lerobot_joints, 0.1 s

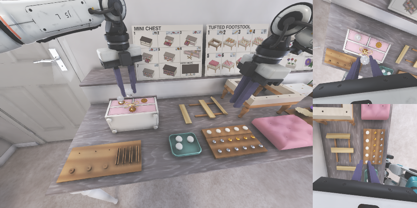R joints 103 56 -83 94 -82 107 -50, 471 -320 213, 1 0 -100, -100 0 -1, 17. L joints 113 23 -96 75 -70 98 88, 512 116 237, -2 0 -100, 57 -82 -1, 35. Torso joints 294. Base. Head 0 42. Camera 153 0 489, 74 0 -67, 0 -100 0
{"right_j1.pos": 102.6, "right_j2.pos": 55.8, "right_j3.pos": -83.0, "right_j4.pos": 93.6, "right_j5.pos": -81.9, "right_j6.pos": 106.6, "right_j7.pos": -50.4, "right_grip.pos": 14, "left_j1.pos": 112.7, "left_j2.pos": 22.5, "left_j3.pos": -96.5, "left_j4.pos": 75.3, "left_j5.pos": -69.5, "left_j6.pos": 98.1, "left_j7.pos": 87.8, "left_grip.pos": 27, "t1.pos": 293.7, "forward.pos": 0.0, "left.pos": 0.0, "turn_left.pos": 0.0, "pan.pos": 0.1, "tilt.pos": 42.1}

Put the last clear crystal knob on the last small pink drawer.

{"right_j1.pos": 102.6, "right_j2.pos": 55.8, "right_j3.pos": -83.0, "right_j4.pos": 93.6, "right_j5.pos": -81.8, "right_j6.pos": 106.6, "right_j7.pos": -50.4, "right_grip.pos": 14, "left_j1.pos": 111.2, "left_j2.pos": 14.4, "left_j3.pos": -98.8, "left_j4.pos": 62.4, "left_j5.pos": -69.8, "left_j6.pos": 96.6, "left_j7.pos": 103.9, "left_grip.pos": 0, "t1.pos": 293.6, "forward.pos": 0.0, "left.pos": 0.1, "turn_left.pos": 0.0, "pan.pos": 0.1, "tilt.pos": 42.0}
